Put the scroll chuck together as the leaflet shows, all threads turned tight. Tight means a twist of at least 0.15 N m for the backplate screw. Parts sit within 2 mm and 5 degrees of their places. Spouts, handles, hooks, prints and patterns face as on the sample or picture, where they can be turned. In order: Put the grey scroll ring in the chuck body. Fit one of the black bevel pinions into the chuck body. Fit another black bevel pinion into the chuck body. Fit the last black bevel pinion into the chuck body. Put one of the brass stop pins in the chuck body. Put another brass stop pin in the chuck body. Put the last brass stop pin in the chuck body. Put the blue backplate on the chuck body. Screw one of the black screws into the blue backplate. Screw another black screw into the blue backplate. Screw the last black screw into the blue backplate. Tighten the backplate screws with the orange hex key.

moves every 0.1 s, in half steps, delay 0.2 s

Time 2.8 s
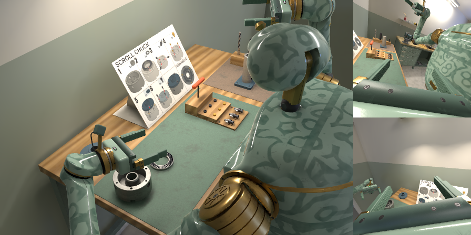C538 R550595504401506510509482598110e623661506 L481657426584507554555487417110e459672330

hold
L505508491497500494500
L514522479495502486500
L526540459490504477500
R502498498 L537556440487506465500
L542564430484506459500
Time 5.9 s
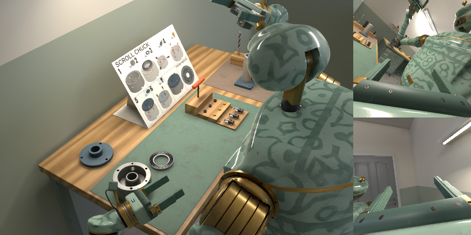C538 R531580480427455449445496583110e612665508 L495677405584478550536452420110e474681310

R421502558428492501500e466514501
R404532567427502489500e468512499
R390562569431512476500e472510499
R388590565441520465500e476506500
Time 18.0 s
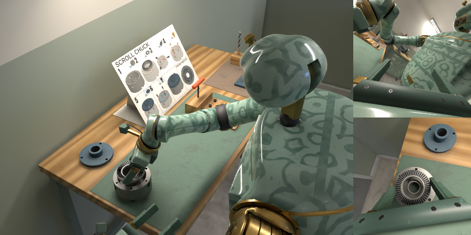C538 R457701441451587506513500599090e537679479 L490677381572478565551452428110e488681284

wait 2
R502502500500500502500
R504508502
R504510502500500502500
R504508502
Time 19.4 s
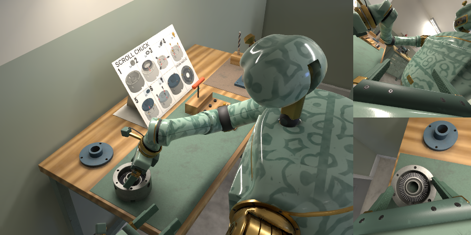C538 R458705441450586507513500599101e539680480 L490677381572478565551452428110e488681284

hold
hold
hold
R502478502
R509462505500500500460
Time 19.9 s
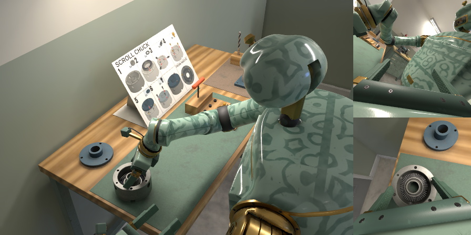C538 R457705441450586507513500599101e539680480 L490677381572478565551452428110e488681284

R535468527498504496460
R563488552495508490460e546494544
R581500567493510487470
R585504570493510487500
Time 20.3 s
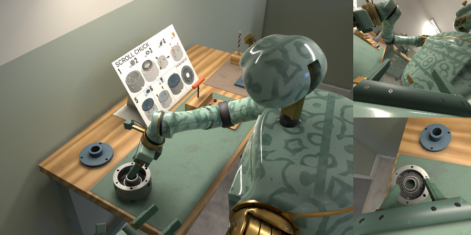C538 R462699444451587506515501599060e540678482 L490677380572478565551452428110e488681284

R587506568493510487500
R587506568493510485500
R587506570495510484500e587468546
R587506570495512484500
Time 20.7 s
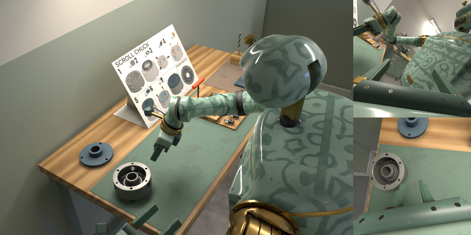C538 R479700459460591505522504598036e555675494 L490677381572478565551452428110e488681283

R589506570495512486500
R589506570495512486500
R587506570495510484500
R587506570495510484500
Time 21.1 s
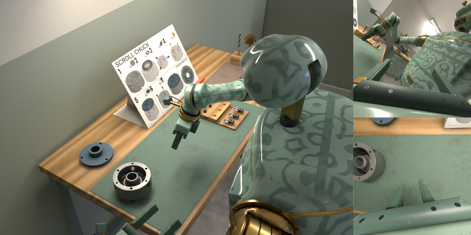C538 R497701474469595504530506595036e574667504 L490677381572478565551452428110e488681283

R587506568495512486500
R589504568497512486500
R587504568497510484500
R587504568497510484500
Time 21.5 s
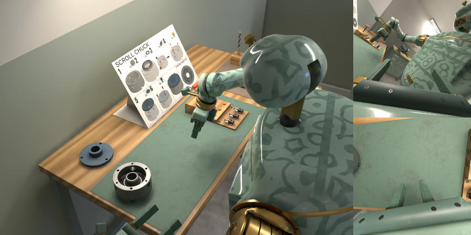C538 R515702488479598502538506592036e594650509 L490677381572478565551452428110e488681284

R585502568497512486500
R587500570497512488500
R587502570497512486500
R585504568499512486500
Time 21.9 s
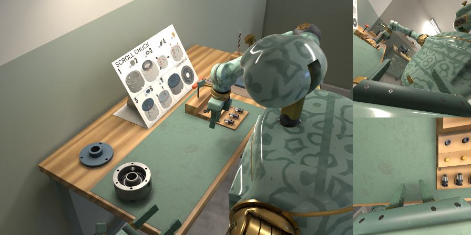C538 R533703503489599501546504589036e604622509 L490677381572478565551452428110e488681284

R574514559499510488500
R561522547499508490500
R535524527
R513520509
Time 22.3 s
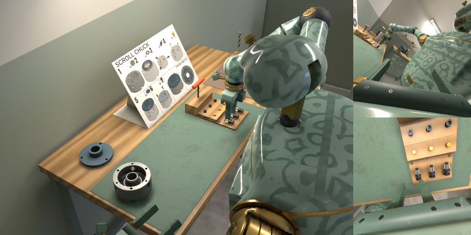C538 R549705517498600500553501585036e607607505 L490677381572478565551452428110e488681284

R502512500
hold
hold
hold
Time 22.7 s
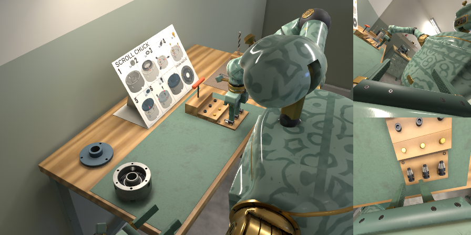C538 R552709519499600500554500584036e607608505 L490677381572478565551452428110e488681284

hold
R500520498
R500540496500502498500
R500542496
R500530498500502500500
R502514498
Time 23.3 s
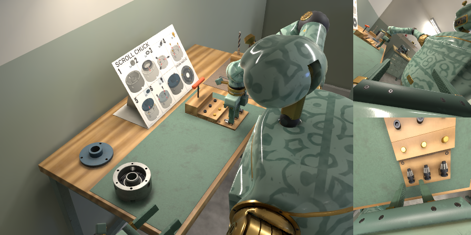C538 R552713518500600500554500584036e606611507 L490677380572478565551452428110e488681284

R502504498
hold
R500500500500500500465
hold
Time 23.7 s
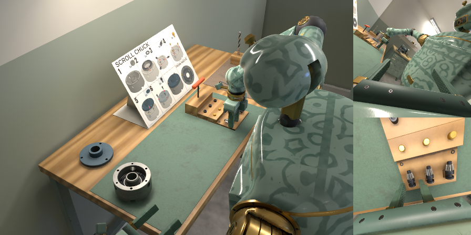C538 R552717518500600500555500584036e606615508 L490677381572478565551452428110e488681284

hold
hold
hold
hold
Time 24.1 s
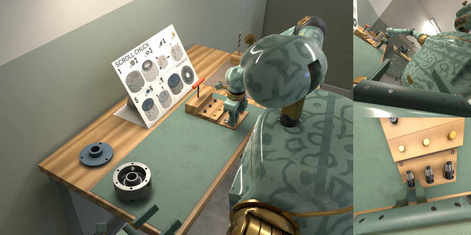C538 R552717518500600500555500584017e606615508 L490677381572478565551452428110e488681284

R500482500
R500460498
R493432495500504500500
R481420488500508500500
R457438468502520502500
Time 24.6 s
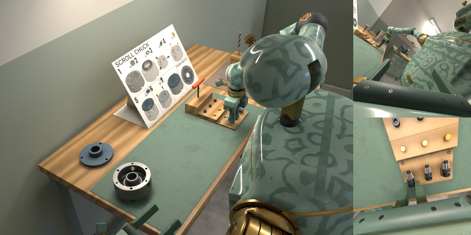C538 R552712518500600500555500584017e606612507 L490677381572478565551452428110e488681284

R435470450502532502500
R424490439502536502500
R424496439502536504500
R435498448502532504500
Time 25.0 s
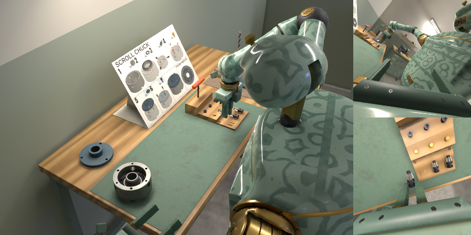C538 R542701510500600502568499573017e605607506 L490677380572478565551452428110e488681284

R448498461502526504500e499674506
R455498466502524504500e485670493
R444496461502526504500
R429494448502532504500
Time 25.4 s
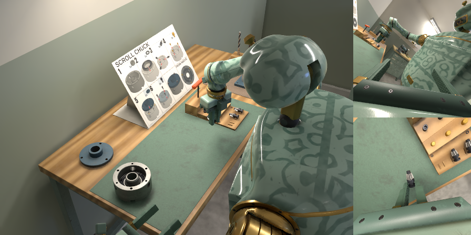C538 R530701500498600503582500557017e602633510 L490677381572478565551452428110e488681283

R420494441504536504500
R420494439504538504500
R422496439503538506500
R424494439503538508500
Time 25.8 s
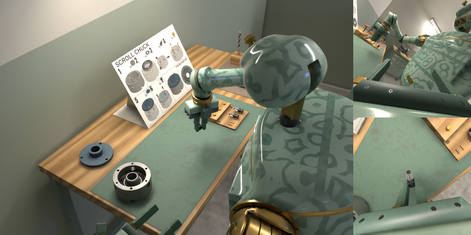C538 R515700489496600506593501536017e588657508 L490677381572478565551452428110e488681284

R424494439501538506500
R424494439501538506500
R424496441501538506500e405510471
R424496441501538508500e408508464
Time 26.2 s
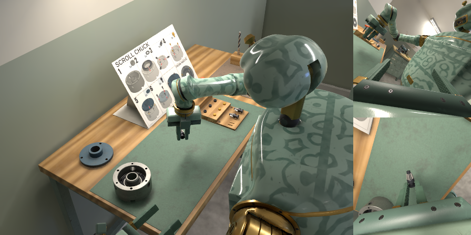C538 R499699476495600508600505509017e566662505 L490677381572478565551452428110e488681284

R424496439501538508500e410502462
R424494439501536508500e414494458
R424494439501536508500e417492453
R422494441501538510500e421492447
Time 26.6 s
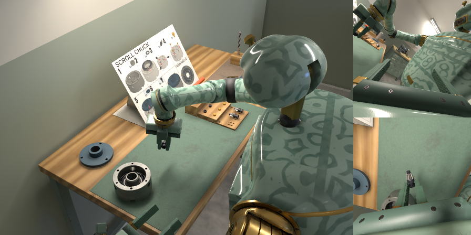C538 R483699463493599511598509482017e546663498 L490677381572478565550452428110e488681284

R424496441501538510500e424494443
R422494441499538510500e428492438
R424496439499538508500e433490432
R424496439499538508500e437488426
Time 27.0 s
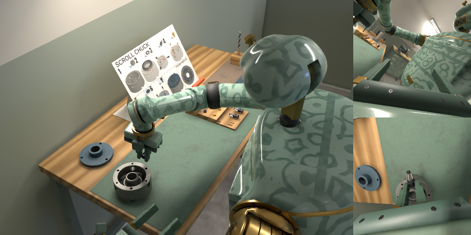C538 R466698450491599514589514456017e529661487 L490677381572478565550452428110e488681284

R422494439499538510500
R422496439499536512500
R424504441499536512500
R426516443497536512500
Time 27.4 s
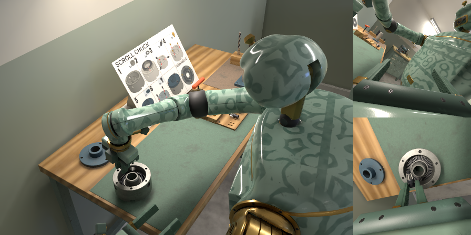C538 R450697437490598516573518434017e515658471 L490677381572478565551452428110e488681284

R442542455497528508500
R467568473499516506500
R487570491
R498546498
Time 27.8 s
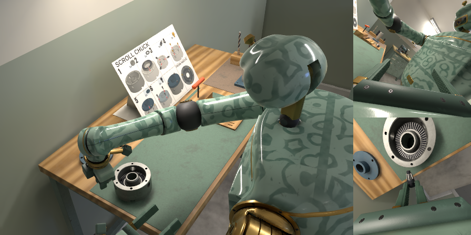C538 R437703426488598518555521419017e506655453 L490677380572478565551452428110e488681284

R500522502
R502508500
hold
hold
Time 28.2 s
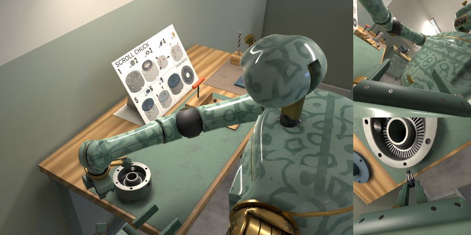C538 R436711425487598518554522419017e507659449 L490677381572478565551452428110e488681284

hold
R502500502
R508500503
R519502506
R525502512
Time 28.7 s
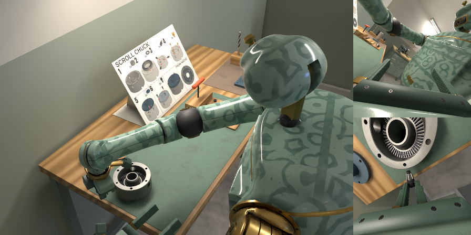C538 R436712426487598518554522419017e507659449 L490677380572478565551452428110e488681284

R525502514
R523500514
R519498512
R517498508
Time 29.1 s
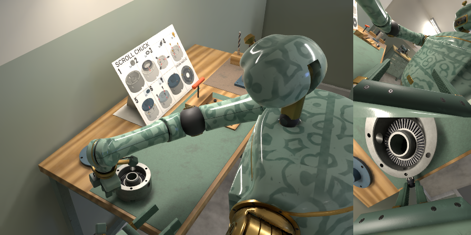C538 R440712428487598518554522419017e510662454 L490677381572478565551452428110e488681284

R515500509
R511500505
hold
hold
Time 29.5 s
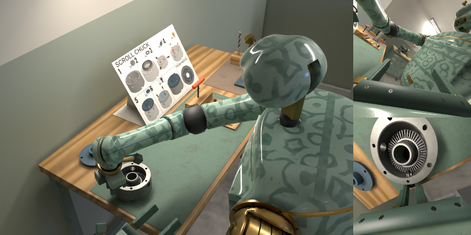C538 R444712430487598518554522419017e512664458 L490677381572478565551452428110e488681284

hold
R502500500498500500510
R502500500498500500508
R500500500
hold
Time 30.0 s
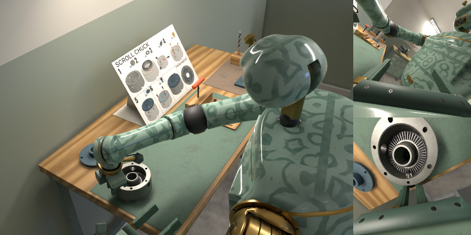C538 R444712430487598518554522418027e512664459 L490677381572478565551452428110e488681284

R498498496
R491498495502502500500
R487498491
R487498491
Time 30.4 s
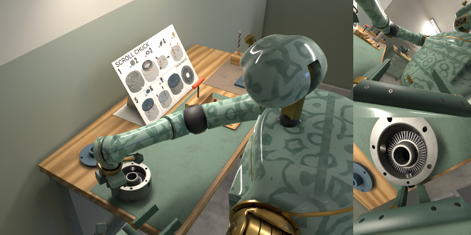C538 R444712430487598517554521418025e512664459 L490677381572478565551452428110e488681284

R489498493
hold
R500498498500500500500
hold
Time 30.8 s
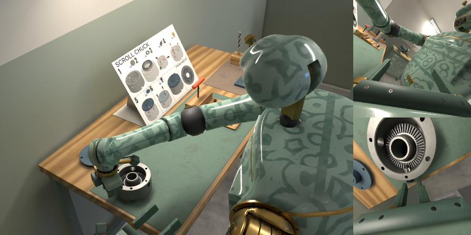C538 R441712428488598518553522418025e510662455 L490677380572478565551452428110e488681284

R502498500500500500484
hold
hold
hold
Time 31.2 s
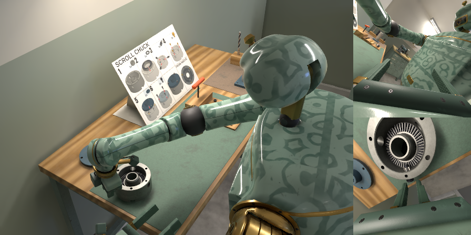C538 R441712428488598518553522418009e510662455 L490677380572478565551452428110e488681284

R504500502
R509500505
R513500507
R513500509
R513500507
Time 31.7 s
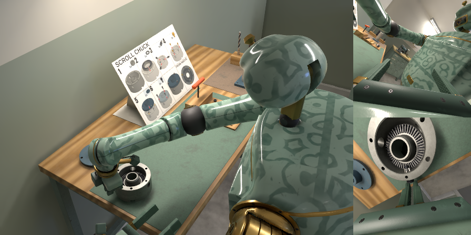C538 R442712429488598518553522418008e510663456 L490677380572478565551452428110e488681284

R511498505
R507498505
hold
hold
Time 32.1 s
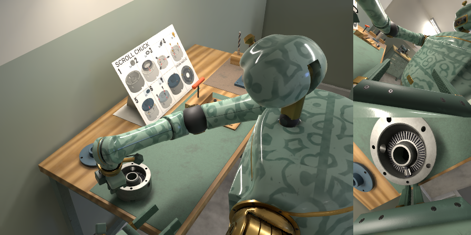C538 R444712430488598518553522418008e512664459 L490677381572478565551452428110e488681284

hold
R496482496
R491464495502500500529
R507444507502492498500
R530440525502484498500
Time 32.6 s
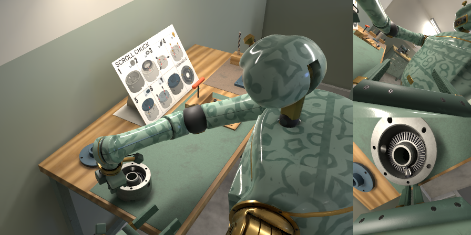C538 R444711430488598518553522418008e512663459 L490677380572478565551452428110e488681283

R555460547502474498500
R572488562504466496500
R581502567505462493500
R582506565505462493500
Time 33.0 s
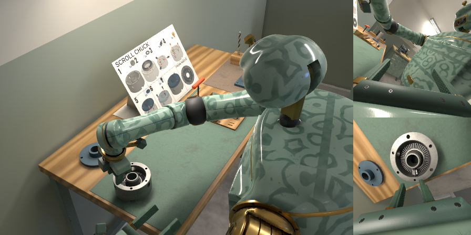C538 R449700435486597518562523425036e514660467 L490677380572478565551452428110e488681284

R580506565505462493500e573516572
R581506567505464493500e578516565
R581504567507464493500e582512563
R583504567507462493500e588508558
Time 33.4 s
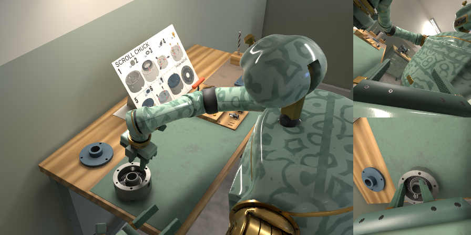C538 R465701449484597518580523445036e528663484 L490677380572478566551452428110e488681283

R583504567505462493500
R580504565506462495500
R580506565508462495500
R581504567508462495500
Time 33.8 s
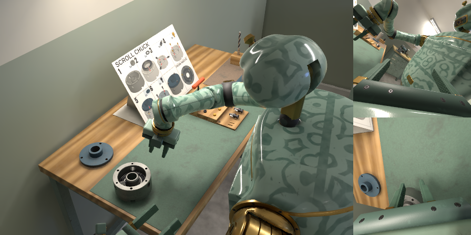C538 R481701463482597518593522470036e546665497 L490677381572478566551452428110e488681283

R581504567508464495500e611482532
R578504565508464495500e611472526
R578504565507464493500e611454522
R581504567507462493500
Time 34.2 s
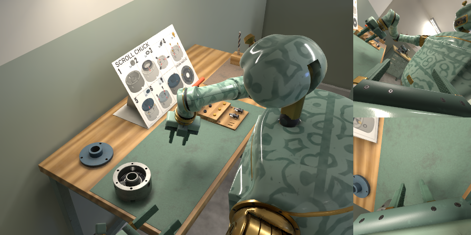C538 R498702477480596518598521497036e569663505 L490677381572478565551452428110e488681283

R580504565508462495500
R580504565508464497500
R578502565508464495500
R576502565508462495500
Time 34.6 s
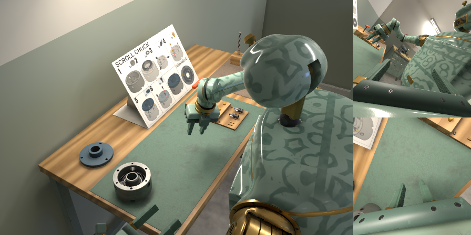C538 R515703491479596518595517525036e593649510 L490677381572478565551452428110e488681284

R578502565508462497500
R580500565510464497500
R580500565510464497500e525402464
R578502565508464497500e521428466
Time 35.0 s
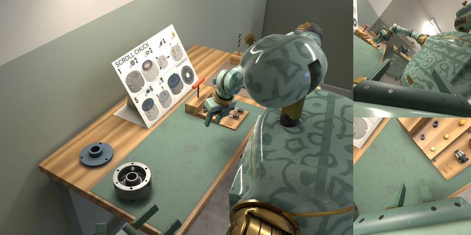C538 R531704505476596518585512551036e606617508 L490677381572478565551452428110e488681284

R578502565508464495500
R576504563510464495500
R567516554510468497500
R552528543508474497500
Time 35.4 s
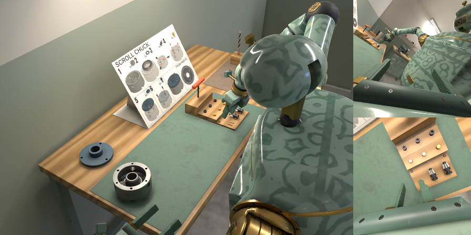C538 R547705519474595518569506572036e610599501 L490677381572478565551452428110e488681284

R530530525504484498500
R511522509
R500510500
hold
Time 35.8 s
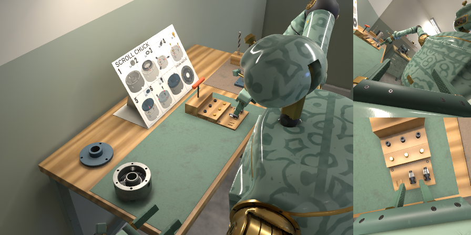C538 R558710528473595518555500584036e608596501 L490677381572478566551452428110e488681284

hold
hold
hold
R500514498
R498528498
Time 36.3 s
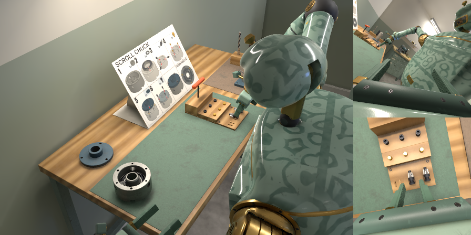C538 R558711528473595518555500584036e608598501 L490677381572478565551452428110e488681284

R498532498
R500524500
R500512500
R500504498
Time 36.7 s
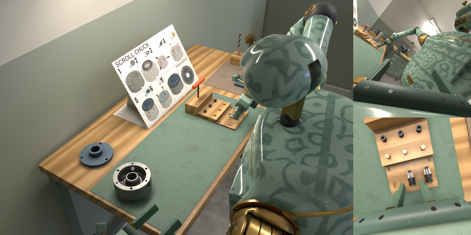C538 R558716528473595518555500584036e609603503 L490677381572478565551452428110e488681284

hold
hold
hold
R502498500500500502464
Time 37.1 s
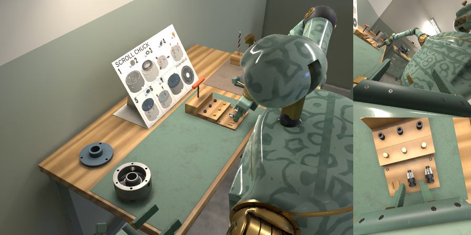C538 R558717528473595518555500584036e610605503 L490677381572478565551452428110e488681284

hold
R500500500500500500500
hold
hold
hold
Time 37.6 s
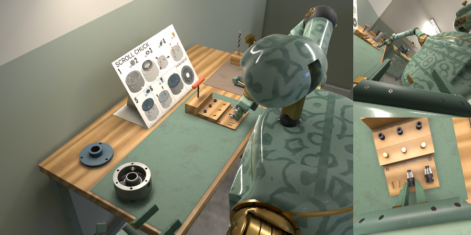C538 R558717528472594518555500584017e610605503 L490677381572478565551452428110e488681284

R500482500e501486494
R498460498e499464486
R491432495e488436477
R479418488e479424472
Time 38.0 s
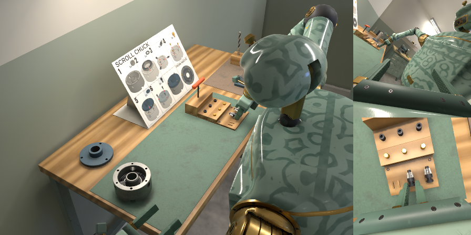C538 R558715528472594518555500584017e610604503 L490677381572478565551452428110e488681284

R445436475498498502500
R416468460496498502500
R401490453494498503500
R399496451494498503500
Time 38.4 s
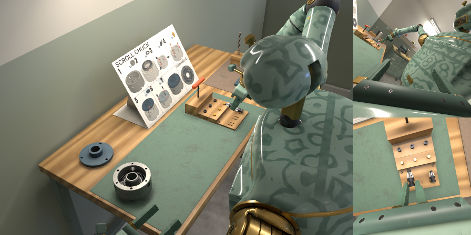C538 R550701524472594517554501584017e607592498 L490677380572478565551452428110e488681284

R397496449496496502500
R401496451496496502500
R422496459
R443496467498498504500
